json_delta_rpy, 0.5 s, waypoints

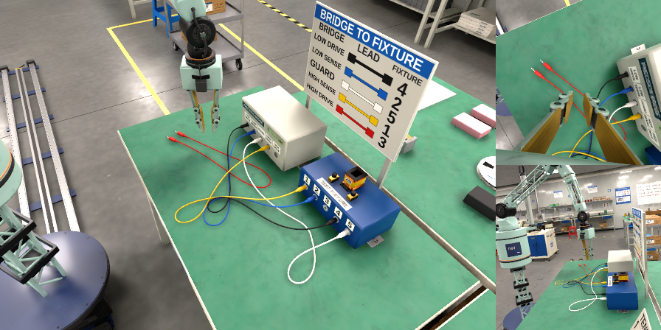R 508 554 108, 1 1 -100, 88 47 1, 28. Base. Camera 1057 -214 841, -32 63 -71, 89 46 1

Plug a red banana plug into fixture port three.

{"arm": {"position": {"x": -89.4, "y": -16.1, "z": -0.6}, "rotation": {"roll": -0.1, "pitch": 0.8, "yaw": 35.8}}}
